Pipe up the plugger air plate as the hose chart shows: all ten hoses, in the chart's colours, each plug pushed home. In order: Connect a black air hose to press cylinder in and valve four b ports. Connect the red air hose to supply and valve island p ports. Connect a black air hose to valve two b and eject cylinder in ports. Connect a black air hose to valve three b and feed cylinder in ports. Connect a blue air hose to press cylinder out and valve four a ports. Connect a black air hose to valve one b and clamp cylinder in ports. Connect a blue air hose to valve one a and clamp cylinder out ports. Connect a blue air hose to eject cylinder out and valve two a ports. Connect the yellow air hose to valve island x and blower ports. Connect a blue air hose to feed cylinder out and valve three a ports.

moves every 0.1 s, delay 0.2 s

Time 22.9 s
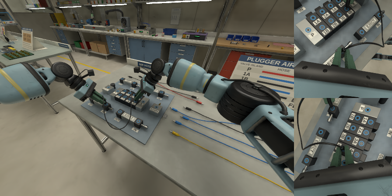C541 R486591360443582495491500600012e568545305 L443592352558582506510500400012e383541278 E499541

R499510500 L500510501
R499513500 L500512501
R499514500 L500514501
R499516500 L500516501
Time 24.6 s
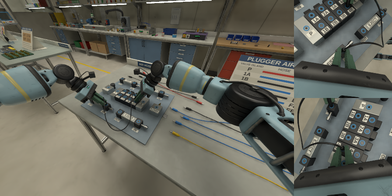C541 R486594360443582494491500600012e568547305 L443595352557582505510500400012e383541277 E499541

hold
R500500500
R500502500
hold
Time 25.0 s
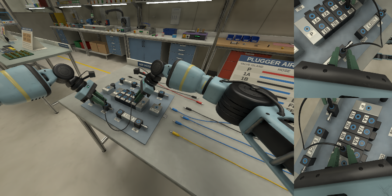C541 R486593360443582495491500600023e568547305 L443594352557582505510500400023e383541278 E499541

L500502500
R500502500 L500503500
R500503500
hold
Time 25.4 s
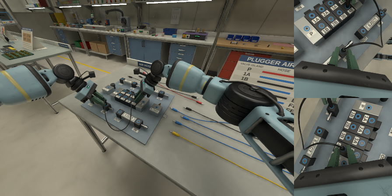C541 R486594360443582494491500600023e568547305 L443595352557582505510500400023e383541278 E499541

R502498500 L498498500
R505493500 L495494499
R510485500e510489500 L490486499
R515478501e513484499 L486478499501501501500
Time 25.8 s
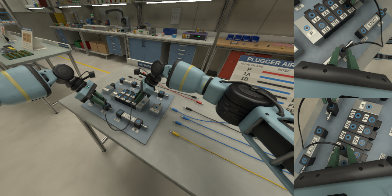C541 R486593360443582494491500600023e568547305 L442594352557582505510500400023e383542278 E499541

R517471500500500497500 L485470500502502503500
R518465499500500494500 L487465502502503506500
R517461498500501490500 L490462503502505510500
R517457497500502488500 L494458505503507512500e515469508
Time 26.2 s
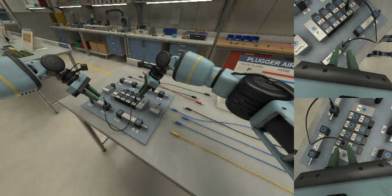C541 R493583360446584495491500600023e572541305 L436584352555584506508502400023e381538276 E499541

R518459496500502486500 L495459506503507514500
R519463495500501485500 L495462507504507515500
R522473494500501485500e492473495 L494473510504508515500
R526485494500502485500e499476494 L493485512504508515500
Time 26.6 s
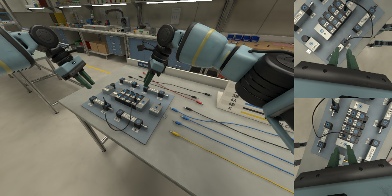C541 R501565359462592496494501600023e571527303 L433566354539592505497506400023e386526279 E499541

R529494493500502484500e503483495 L494495513504508515500
R530499493500502484500e506490496 L494499514504508515500
R531502493499502484500e507491495 L493502515504508515500
R532503492499502485500 L492502515504508515500
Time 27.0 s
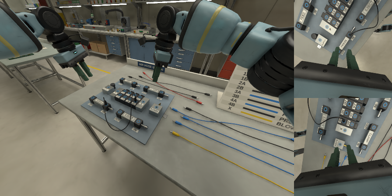C541 R512558356484599498497502600023e571517301 L430559360518598506483509402023e395519283 E499541

R532502492500502485500 L492503515505508516500
R532502492500502484500 L493502515505508516500
R531501492500502484500 L493502515504508515500
R530501492500502484500 L493501515504508515500
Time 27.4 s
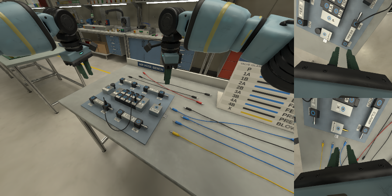C541 R527559353507600498501502600023e575514299 L427560366495599511468509406023e403516287 E499541

R531501492500502484500e506491495 L493502515505508515500
R531501492500502484500e505491495 L493501516505508516500
R530500492499502485500e505494496 L493500515504507515500
R528500493499502486500 L494500514504507513500
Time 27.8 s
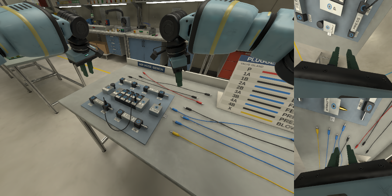C541 R540560349531595498504501600023e578511297 L423561372475595519455506411023e409516290 E499541

R522500495500501489500 L496500511503506511500e508497501
R514499496500501492500 L497501507502504508500e506497501
R508499498 L498500504
L499501501501500501500
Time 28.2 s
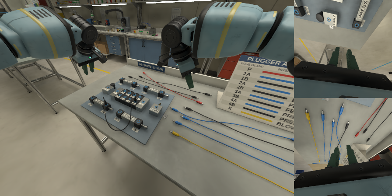C541 R551559347548588497507500600023e581509296 L421561378460588526446500416023e414515291 E499541

hold
hold
hold
B502502497
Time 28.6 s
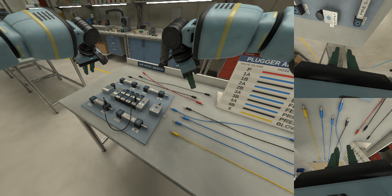C541 R552560347550587496507500600023e581508296 L421561379458587527445500416023e415515292 E499541

B506506491
B511511484
B517516477
R499501501 B523521469
B528525463
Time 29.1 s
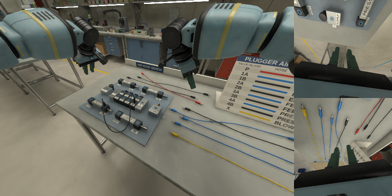C541 R552559347549587496507500600023e581508296 L421560379458586528445500416023e414515292 E499541

B531528458
B534530454
B537532450
B539534448
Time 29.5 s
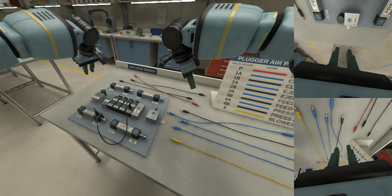C541 R552560347549587496507500600023e581508296 L421561379458587528445500416023e415515292 E499541

B540534447
B539534448
B538533449
B536532451
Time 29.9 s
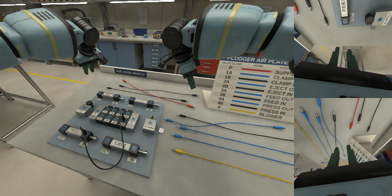C541 R552560347549587496507500600023e581508296 L421561379458587527445500416023e415515292 E499541

B533529455
B529526460
B525522466
B520518473
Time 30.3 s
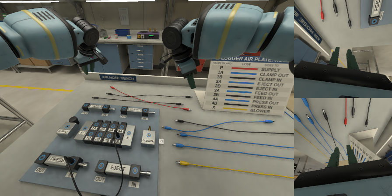C541 R552560347549587496507500600023e581508295 L421561378458587527445500416023e415515292 E499541

B515514479
B509509487
B504504494
hold
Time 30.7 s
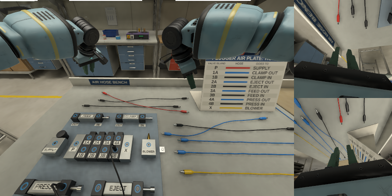C541 R552560347549587496507500600023e581508295 L421561378458587527445500416023e415515291 E499541

hold
hold
hold
R499507501500500497500 L501507501501500502500
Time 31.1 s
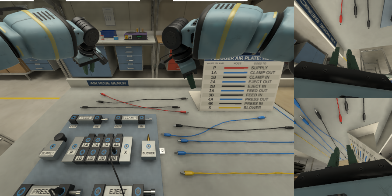C541 R552560347549587496507500600023e581508296 L421561379458587527445500416023e415515292 E499541

R499516501499500494500e488502503 L503516502503500505500
R497528502499500491500e479505506 L506528504505500508500
R496536503499500487500e474514509 L507537505507500510500
R496544503499500485500e470525513 L508543505509500512500
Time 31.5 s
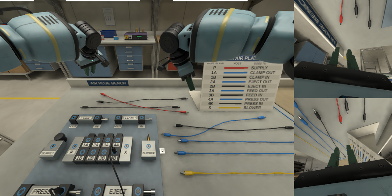C541 R552563347553585496507500600023e578509297 L421564379455584529445500416023e415516292 E499541

R495546503499501484500e468533513 L509545506509500513500
R495544503499500484500e465535511 L510544506509500513500e517526511
R495540503499500486500e468534507 L509540505508500512500e516530511
R496530502499500489500e475528503 L507530503506500509500e513526507
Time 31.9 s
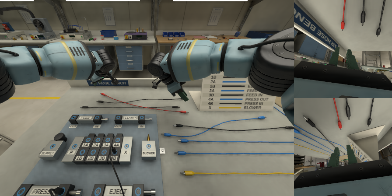C541 R550581348570571494508500600023e566519301 L425582381441571539445500416023e419523296 E499541

R498520501499500493500 L504518502504500506500e509519505
R499509500 L502508501502500503500e503512502
R500503500500500499500 L501503500e501505501
hold
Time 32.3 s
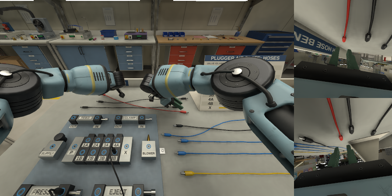C541 R549594349581558493508500600023e554531303 L428595383432558545445500417023e425534299 E499541

L500500500
L499501500
R503503499500501500500 L497504502500499500500
R507508499500502500500 L495508504500497500500
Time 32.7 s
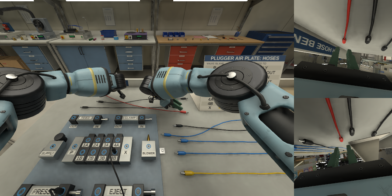C541 R549595349582557493508500600023e554532303 L428596383432558545445500417023e425535299 E499541

R510513499500504500500 L494513506500494500500
R512516499500505500500 L493515506500493500500
R510516498 L494516504500495500500
R505513499501501500500 L497513503
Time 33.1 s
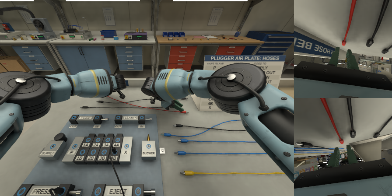C541 R551598349581557490512500599023e555535304 L426599385430558542449500414023e428539300 E499541

R501510499500501500500 L499510501500499500500
R500507500 L500507500
hold
hold
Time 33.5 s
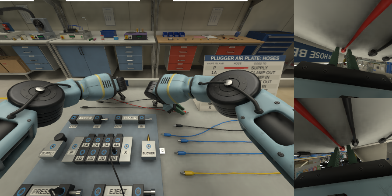C541 R554604348581557488515500599023e556539304 L424605386428557538453500411023e431545301 E499541

R500504500500499501477 L500504500500500500477
hold
hold
hold
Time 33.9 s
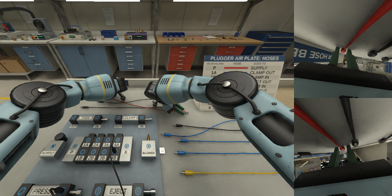C541 R554604348581557488515499599022e556539305 L424605386427557538454500411015e432545301 E499541

hold
hold
R501500502500500502500 L501500503499501497500
R500494502500500504500 L502495502499500496500
R499485501501500506500 L502485500498499494500
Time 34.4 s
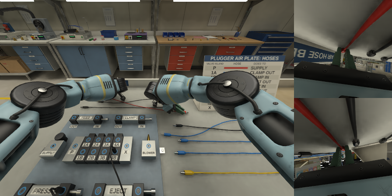C541 R554604348581557488515500599013e556539305 L424605386427557538454500411012e432545301 E499541

R497476499501500509500e515474498 L502475497497499492500
R492472497502500511500 L503471493497498489500
R487471496502500513500 L506471489496497487500
R483471494502500515500 L508472484495497485500e481474494
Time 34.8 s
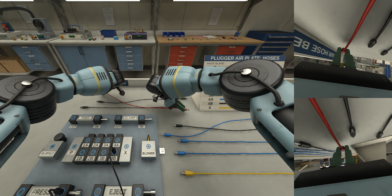C541 R553597348574566489515500599013e561532304 L425597385433566535455502411012e428540300 E499541

R479471492502500517500 L510472481494497484500
R477470491502499518500 L511471479494497483500
R476472490502499517500 L512473478494497483500
R476470491502500517500 L512471479495497483500
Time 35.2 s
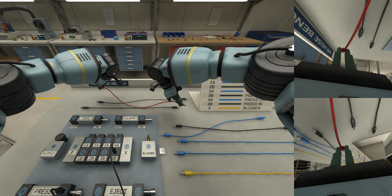C541 R545585345557582492514500599013e569521302 L429586378449582527460505408012e420531298 E499541

R476470491502500518500e514482491 L512470479494496483500
R476470491502500518500 L511470478494496483500e485485490
R475471491502500517500 L511471478494497483500e485487490
R474472491502500517500 L512472477494497483500
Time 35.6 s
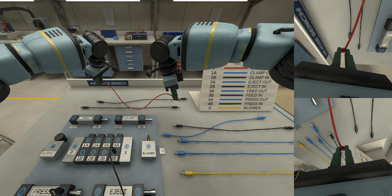C541 R534571341533594495513501599013e576512298 L435572369471594518467508406012e411523293 E499541

R472477490502499517500 L513478476494497483500
R470482489502499518500 L514483474494497483500
R467488487502500518500 L515489471494496483500
R466493486502500518500e509502499 L516493469494496484500
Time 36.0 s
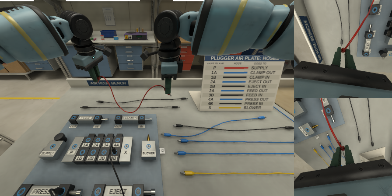C541 R522560336508600498512501599013e582508295 L440561359495599510474508404012e404519289 E499541

R464495486502499517500e507502499 L516495468494497483500
R464495486502500517500e506504500 L516496468494497483500
R464495486502500518500e507507501 L516496468494497483500e477508486
R465495486502499518500e506508502 L517495468494497483500e478509485
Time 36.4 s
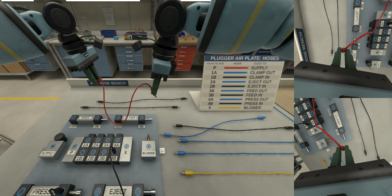C541 R507556330482598501511501599013e585508295 L448558345520598503481507402012e394522283 E499541

R465494486502499518500 L517495469494497483500e479510485
R466494487502500517500 L515496471494497484500
R470495488502500515500 L513495473494497485500
R478496490502500511500 L510497480496497489500
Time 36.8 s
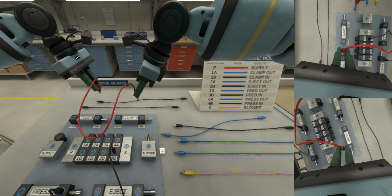C541 R491554324456590504510501599013e587511295 L455555332544590497486503401012e384525277 E499541

R486497494501500507500 L507498487497498493500
R493499497500500504500 L504499494498500496500
hold
R500500501
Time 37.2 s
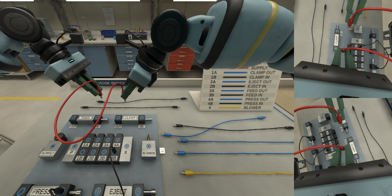C541 R483552320444582506510500599013e588514297 L459554324557582494490500400012e379530272 E499541

L500500500
hold
B499502503
B496507513
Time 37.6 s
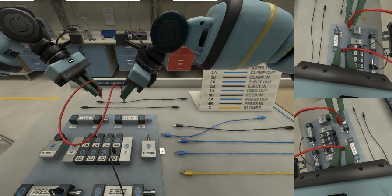C541 R482552320443582506510500599013e588514297 L459554324557582494490500401012e379530272 E499541

R499500499 B491515525
B487523536
B484528544
B483530549
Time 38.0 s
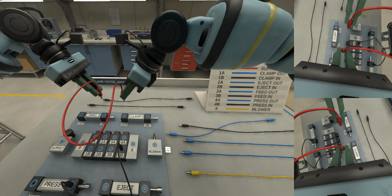C541 R482552320443582505510501599013e589514296 L459554324557582494490499401012e380530274 E499541

B483529547
B485526542
B488520533
B493513522
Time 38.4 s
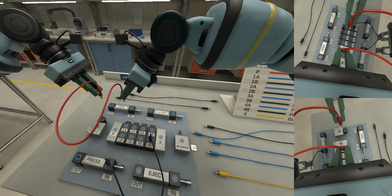C541 R482552320443582506510500599013e591514296 L459554324557582494490500401012e381530274 E499541

B497505509
hold
hold
hold
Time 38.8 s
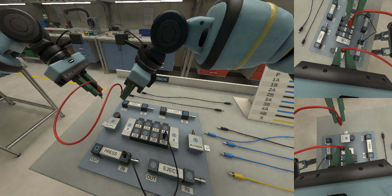C541 R482552320443582506510500599013e588514297 L459554324557582494490500401012e379530272 E499541

hold
hold
hold
hold
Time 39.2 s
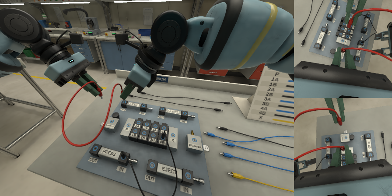C541 R482552320443582506510500599013e588514297 L459554324557582494490500401012e379530272 E499541

hold
hold
hold
hold
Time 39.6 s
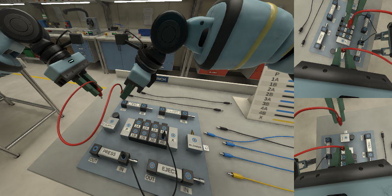C541 R482552320443582506510500599013e588514297 L459554324557582494490500401012e379530272 E499541

R500508500 L500508500
R500517500 L500517501
R500529501 L500529501
R500538501e501516505 L500539501500499500500
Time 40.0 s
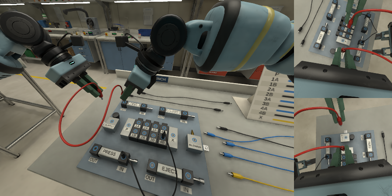C541 R482555320443582506510500599013e588515297 L459556324557582494490500401012e378530272 E499541

R500543501e502518505 L500544502
R500541501e501518505 L500542502
R500537500e501516504 L500536501
R500531500e500513503 L500530500
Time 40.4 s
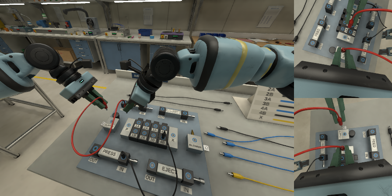C541 R482571320443582505510500600013e588522299 L459573324557582494490500400012e377537271 E499541

R501522500e500509502 L500522500
R500514499 L500514500
R500506500 L500506500
hold
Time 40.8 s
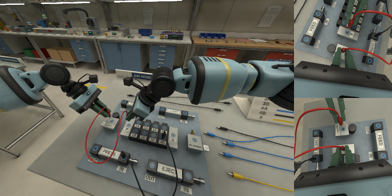C541 R482583320443582505510500600013e588528300 L459585324557582494490500400012e376543270 E499541

hold
hold
R500503500 L500503501
R499506500 L500506501
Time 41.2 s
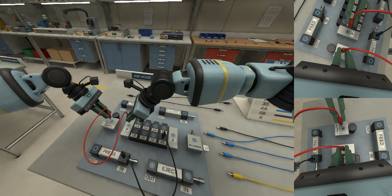C541 R482584320443582505510500600013e588528301 L459586324557582494490500400012e376543270 E499541

R498510500 L501509501
R498511500 L501511501
R499511500 L500512501
R500510500 L500510500
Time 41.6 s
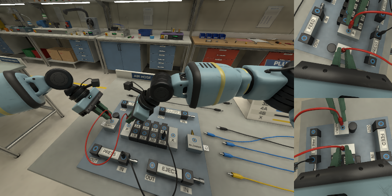C541 R482588320443582505510500600013e588530301 L459589325557582494490500400012e376544271 E499541

R500508500 L500507500
R501505500 L500506500
R501504500
hold
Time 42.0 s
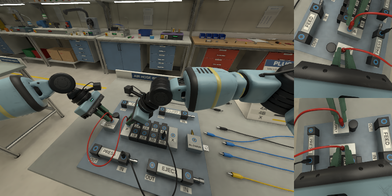C541 R482591320443582506510500600013e587532302 L459592325557582494490500400012e376546271 E499541

hold
R500506501 L499506501
R500509501 L500509501e500500500
R500512501 L500511501
R500513500 L500513501
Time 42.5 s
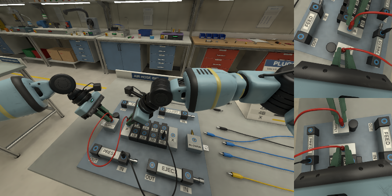C541 R482592320442582506510500600013e587533302 L459593325557582494490500400012e376547271 E499541

R500515501500500499500 L500515501
R500517501 L500516501
L500513501
hold
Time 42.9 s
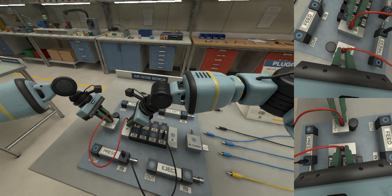C541 R481594321442581506510499600013e587534302 L459595325558581495490500400012e376547271 E499541

hold
R500509501 L500509501
R500505501e496498501 L500506501
R500502501e497495499 L500502501e500496501
R501499501e498496500 L500499500
